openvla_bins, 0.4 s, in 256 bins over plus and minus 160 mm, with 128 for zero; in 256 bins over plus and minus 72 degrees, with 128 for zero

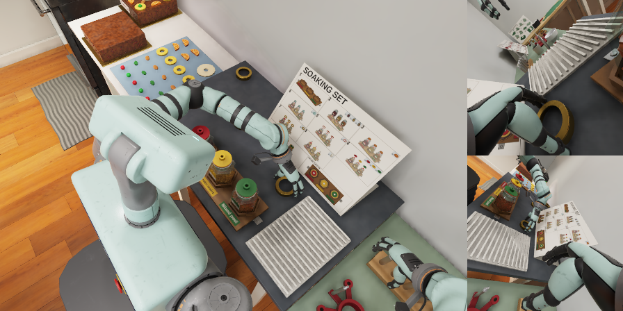R 345 253 669, -2 54 84, -9 -84 54, 67, tips 13 0 104, 20 79 106, 6 79 106. L 178 100 991, -2 54 84, -73 -58 35, 78, tips 13 6 105, 20 -84 106, 5 -84 106. Base. Camera 1745, 2 -54 -84

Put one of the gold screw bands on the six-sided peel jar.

128 128 128 128 128 128 211 128 128 128 128 128 128 128 128 128 127 130 131 128 128 128 239 128 126 128 128 129 128 128 130 128 128 128 128
